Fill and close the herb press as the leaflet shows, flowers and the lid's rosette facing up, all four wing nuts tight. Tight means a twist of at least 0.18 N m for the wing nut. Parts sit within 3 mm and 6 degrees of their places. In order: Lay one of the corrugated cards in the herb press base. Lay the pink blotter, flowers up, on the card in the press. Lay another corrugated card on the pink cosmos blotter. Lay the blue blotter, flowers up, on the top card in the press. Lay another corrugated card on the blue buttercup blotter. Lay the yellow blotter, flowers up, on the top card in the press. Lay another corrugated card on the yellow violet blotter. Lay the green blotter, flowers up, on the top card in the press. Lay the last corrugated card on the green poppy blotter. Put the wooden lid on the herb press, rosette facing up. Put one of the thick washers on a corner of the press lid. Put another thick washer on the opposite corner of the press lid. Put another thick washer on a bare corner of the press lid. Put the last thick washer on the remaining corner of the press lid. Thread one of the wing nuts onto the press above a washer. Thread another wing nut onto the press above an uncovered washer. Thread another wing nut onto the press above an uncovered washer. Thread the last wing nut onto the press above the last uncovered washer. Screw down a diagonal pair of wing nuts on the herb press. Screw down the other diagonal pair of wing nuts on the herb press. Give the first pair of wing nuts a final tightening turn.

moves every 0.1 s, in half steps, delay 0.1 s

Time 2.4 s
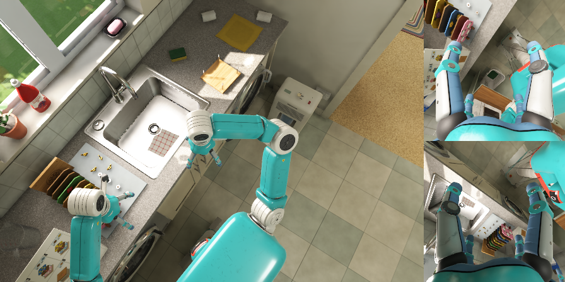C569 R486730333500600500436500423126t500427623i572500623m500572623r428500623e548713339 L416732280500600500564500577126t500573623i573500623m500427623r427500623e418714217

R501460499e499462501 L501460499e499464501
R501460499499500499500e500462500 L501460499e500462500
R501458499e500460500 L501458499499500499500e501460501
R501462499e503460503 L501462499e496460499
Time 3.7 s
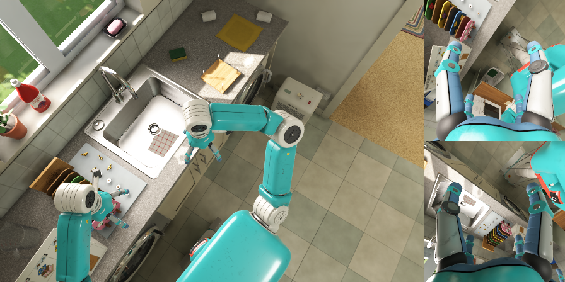C569 R486717333501600499436500423126t500427623i572500623m500572623r428500623e549698339 L416719280500600499564500577126t500573623i573500623m500427623r427500623e417699217

E458550
E429585
E406612
E394626
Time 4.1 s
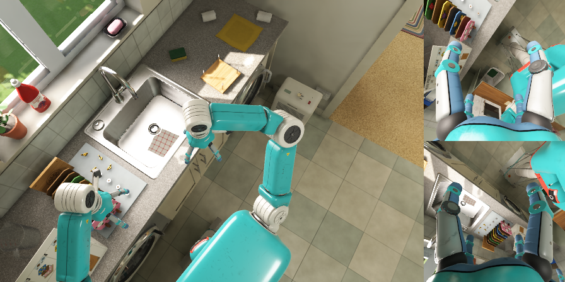C569 R486717333501600499436500423126t500427623i572500623m500572623r428500623e549698339 L416719280500600499564500577126t500573623i573500623m500427623r427500623e417699217

E396624
E412605
E440572
hold
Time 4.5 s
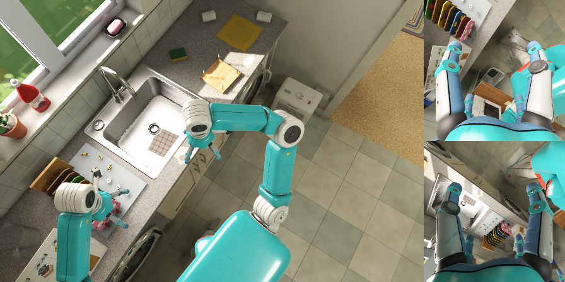C569 R486717333501600499436500423126t500427623i572500623m500572623r428500623e549698339 L416719280500600499564500577126t500573623i573500623m500427623r427500623e417699217

hold
hold
hold
hold
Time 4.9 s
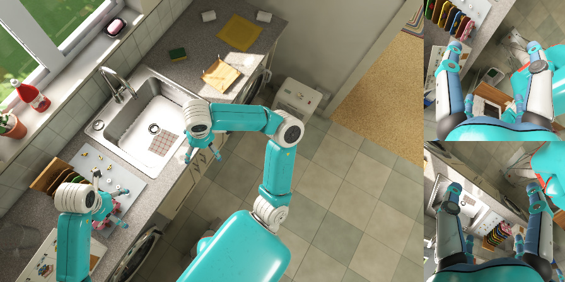C569 R486716333501600499436500423126t500427623i572500623m500572623r428500623e549698339 L416719280500600499564500577126t500573623i573500623m500427623r427500623e417699217

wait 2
B500500498
B498500492
B496500482
B495500472
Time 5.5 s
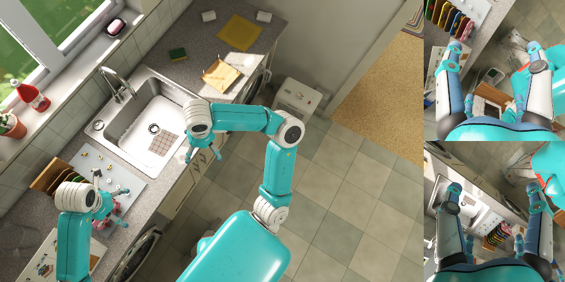C569 R487717333501600499435500424126t500427623i572500623m500572623r428500623e550698339 L417719281500600499565500576126t500573623i573500623m500427623r427500623e417699217

R508496496 L508496496 B494499463
B492498456
R502498500 L500498502 B490497449
B489496439
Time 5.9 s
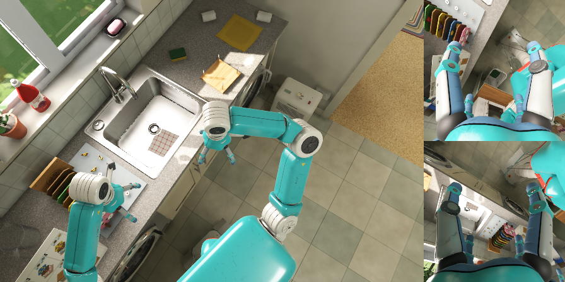C569 R500716331501600499427500431126t500427623i572500623m500572623r428500623e561698332 L425719287500600499572500569126t500573623i573500623m500427623r427500623e418699223

B488495431
L502498500 B487493424
R502498500 B486492415
L500498502 B486490406
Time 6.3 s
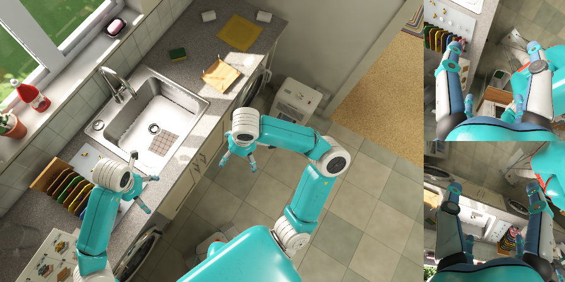C569 R517716327500600499418500442126t500427623i572500623m500572623r428500623e579698317 L436719294500600499581500558126t500573623i573500623m500427623r427500623e420699233

B486489399
R500498500500502500500 B486487394
L502498499 B487486390
B488484390
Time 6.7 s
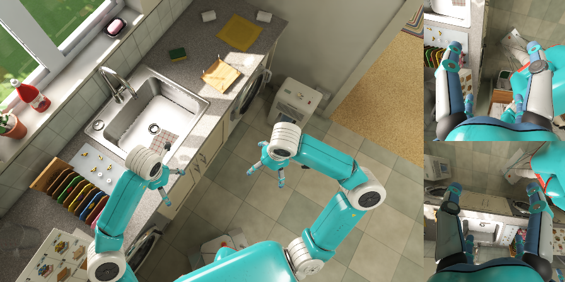C569 R544716315500600499407500464126t500427623i572500623m500572623r428500623e599698294 L457719303500600499593500537126t500573623i573500623m500427623r427500623e426700246

B487482393
R500498500 L498498501 B487480395
B488478397
B488476402
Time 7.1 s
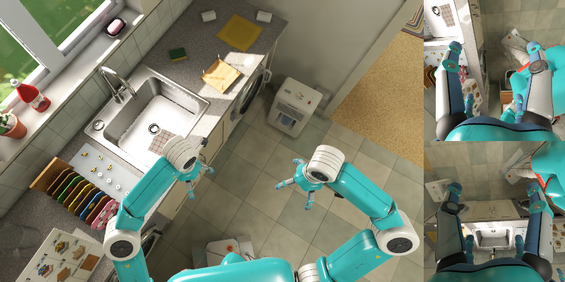C569 R566716299500600499401500488126t500427623i572500623m500572623r428500623e615698266 L479719308500600499599500513126t500573623i573500623m500427623r427500623e435700260

B488474408
B489473410
R499496499 B490471417
B491469431
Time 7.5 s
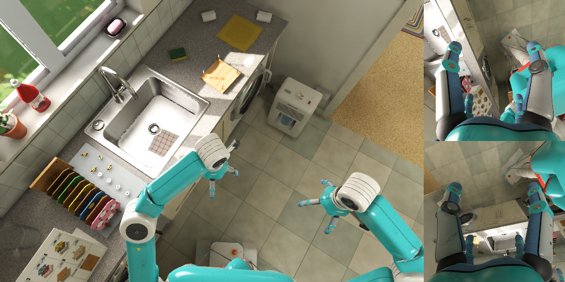C569 R581716283500600499400500508126t500427623i572500623m500572623r428500623e623698239 L498719309499600499600501493126t500573623i573500623m500427623r427500623e446700271

L499498502 B492467441
B493465450
R499498502 B494464464
R499498502500498500500 B495462476
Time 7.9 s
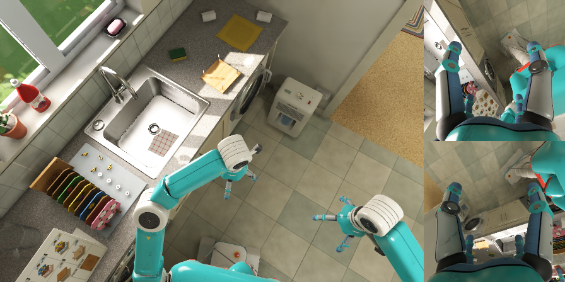C569 R590716272500600499402500522126t500427623i572500623m500572623r428500623e625698221 L511719309499600499598501480126t500573623i573500623m500427623r427500623e454699278

R497498501 L497498501
B502461497
B511460504
R503498504 L502498501 B523460518
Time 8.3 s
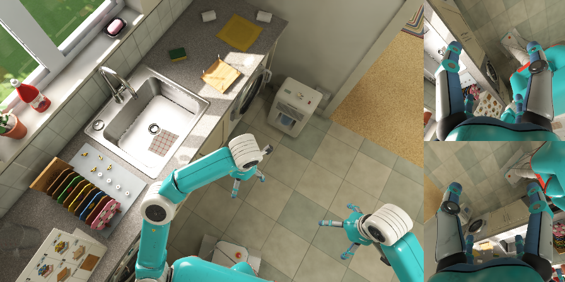C569 R593716267500600499404500527126t500427623i572500623m500572623r428500623e625698213 L517718310499600500596500473126t500573623i573500623m500427623r427500623e459700283

B532461522
B540462522
B548463522
L500496496 B555464522
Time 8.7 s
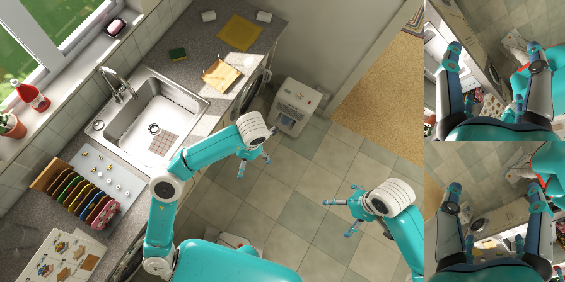C569 R598716285500600499404500528126t500427623i572500623m500572623r428500623e629698227 L522719327499600499596500473126t500573623i573500623m500427623r427500623e464699298

B559465522
B562466522
B565467522
B562468522
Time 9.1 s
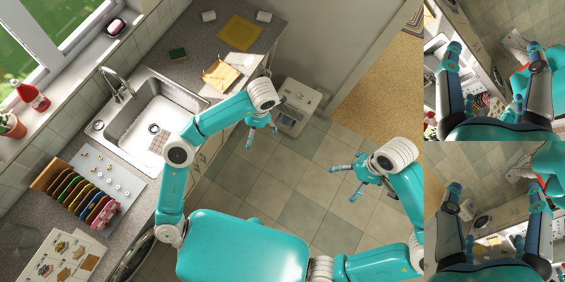C569 R606716311499600499404500528126t500427623i572500623m500572623r428500623e636698253 L530719354499600499596500473126t500573623i573500623m500427623r427500623e471699324

L498496495 B560469523
B556470523
R497496494 B550471523
B541472523
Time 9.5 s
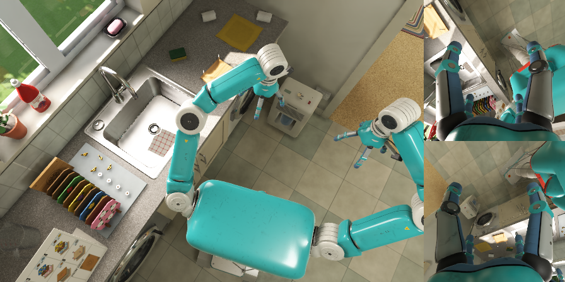C569 R614716336499600499404500528126t500427623i572500623m500572623r428500623e644698278 L537719379499600499596500473126t500573623i573500623m500427623r427500623e479699350

B532472523
B522473523
B511473524
B503473526
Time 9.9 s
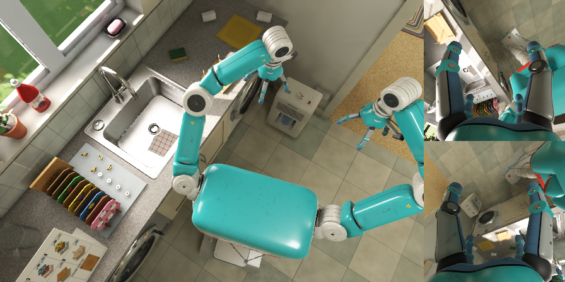C569 R617716349499600499404500528126t500427623i572500623m500572623r428500623e648698293 L541719392499600499596500473126t500573623i573500623m500427623r427500623e483699365

L497496494 B500473528
B500474526
R500498500 B502475533
B505476544
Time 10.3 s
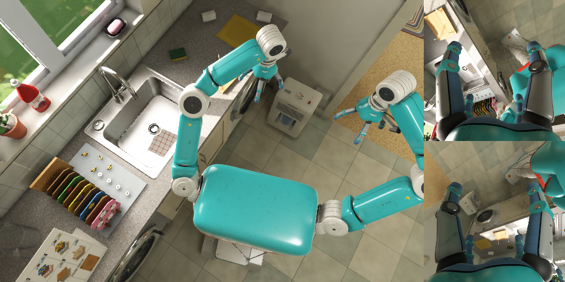C569 R615716354500600499403500523126t500427623i572500623m500572623r428500623e649698300 L537718393499600499597500478126t500573623i573500623m500427623r427500623e480699364

L498498499 B507477559
R497498501 B509478574
B511480582
B513482591
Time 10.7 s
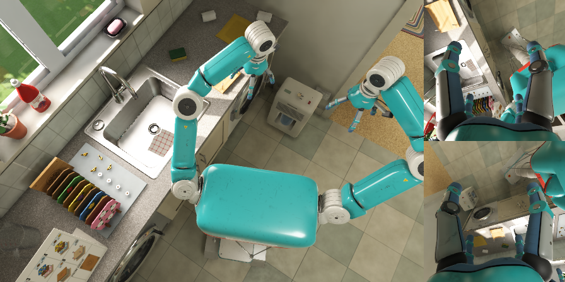C569 R609716367500600499401500513126t500427623i572500623m500572623r428500623e649698315 L527718397499600500599501488126t500573623i573500623m500427623r427500623e475699363

L499498502500498500500 B514484598
R497498500 B515487603
B516490605
L497498500 B518493604
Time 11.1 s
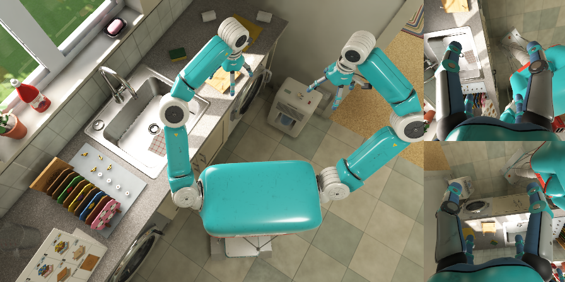C569 R593716388500600499400500491126t500427623i572500623m500572623r428500623e644698344 L507718400500600499599501510126t500573623i573500623m500427623r427500623e464699356

B519496603
B520498604
B520501600
B521504593
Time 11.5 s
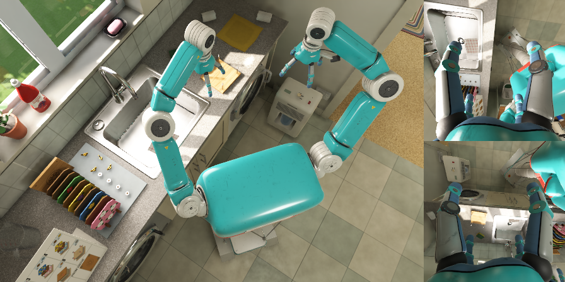C569 R569716408500600499406500466126t500427623i572500623m500572623r428500623e629698378 L483719397500600499593500536126t500573623i573500623m500427623r427500623e453699344

B521507586
B521509575
B520511562
B519514547
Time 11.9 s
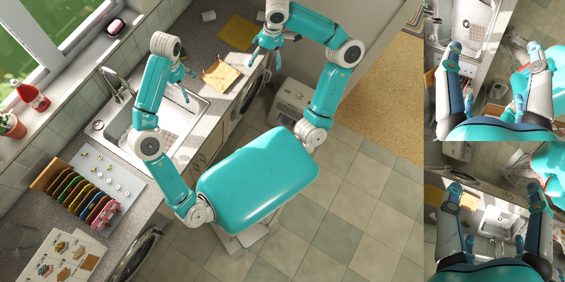C569 R539716422500600499419500441126t500427623i572500623m500572623r428500623e605698410 L459718388500600499580500560126t500573623i573500623m500427623r427500623e444699328

L502498500 B516516535
R504498500 L502498502500502500500 B513518527
B510519520
B507521512
